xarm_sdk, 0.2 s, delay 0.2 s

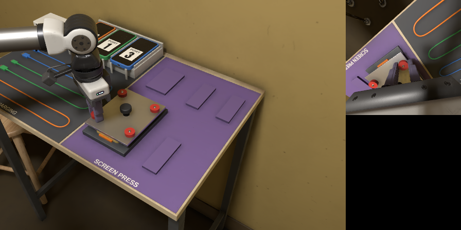R 653 84 900, 1 0 -100, 46 89 1, 25. Base. Camera 217 -361 1471, 64 33 -69, 48 -87 3
arm.set_servo_cartesian([653.0, 83.9, 900.2, 179.7, 0.2, 152.9])
arm.set_gripper_position(192)
base.move(0.0, 0.0, 0.0)

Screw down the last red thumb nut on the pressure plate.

arm.set_servo_cartesian([652.4, 82.9, 901.3, 179.7, 0.2, 143.9])
arm.set_gripper_position(308)
base.move(0.1, 0.0, 0.0)
